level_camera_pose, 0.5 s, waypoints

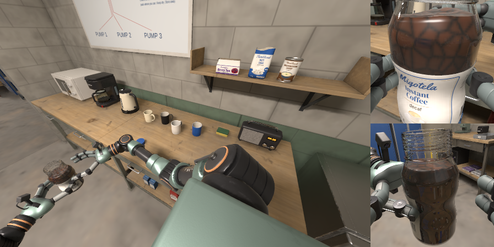R -495 500 327, -81 9 -57, -57 0 82, 98, tips 0 -58 145, 12 57 147, -12 57 147. L -534 537 291, 9 9 99, 100 0 -9, 65, tips 0 41 145, 12 -41 146, -12 -41 146. Camera 699, 0 60 80, 100 0 0
R376625332419509443443500582098t500500500i500500500m500500500 L366634323509509599600500491065t500500500i500500500m500500500

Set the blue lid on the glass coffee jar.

R398637371412540475476509597099t500499500 L367634323509509599600500491050t500465490i500529494m500529494
